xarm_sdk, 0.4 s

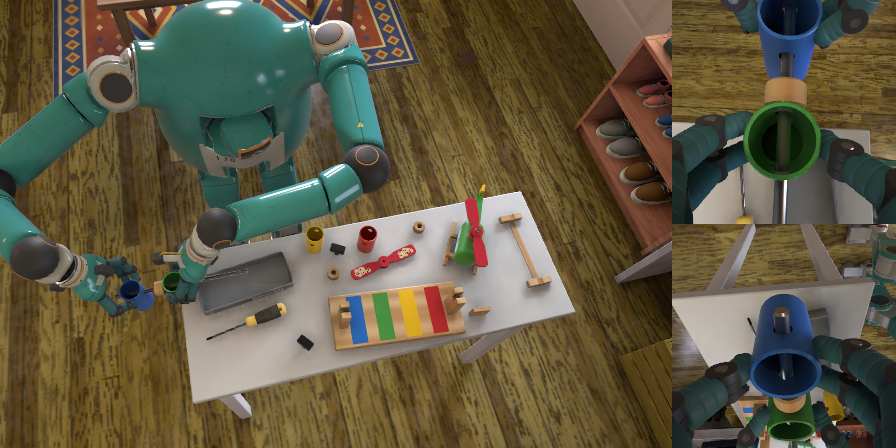R 439 -282 216, 2 38 -93, -100 3 -1, 36, tips 0 -27 145, 12 26 146, -12 26 146. L 438 -190 212, 2 -50 -86, -100 0 -3, 38, tips 0 27 145, 12 -27 146, -12 -28 146. Base. Camera 853 -1 1238, -42 15 -90, 23 97 6
right.set_servo_cartesian([439.5, -281.9, 215.8, -179.7, 22.1, -91.5])
right.set_gripper_position(242)
right.move_thumb(0.0, -27.1, 145.3)
right.move_index(11.5, 25.9, 145.7)
right.move_middle(-11.5, 25.9, 145.8)
left.set_servo_cartesian([438.4, -190.1, 211.6, -178.2, -30.3, -90.9])
left.set_gripper_position(254)
left.move_thumb(0.0, 27.2, 144.6)
left.move_index(11.5, -27.2, 146.2)
left.move_middle(-11.5, -27.9, 146.1)
base.move(0.0, 0.0, 0.0)

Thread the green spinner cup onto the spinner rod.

right.set_servo_cartesian([439.4, -281.9, 216.1, -179.7, 22.3, -91.5])
right.set_gripper_position(143)
right.move_thumb(0.0, 7.8, 129.3)
right.move_index(11.5, -0.2, 136.6)
right.move_middle(-11.5, -1.3, 134.8)
left.set_servo_cartesian([438.2, -209.0, 211.4, -177.9, -30.7, -91.0])
left.set_gripper_position(155)
left.move_thumb(0.0, 7.1, 137.6)
left.move_index(11.5, -10.5, 141.4)
left.move_middle(-11.5, -11.3, 141.9)
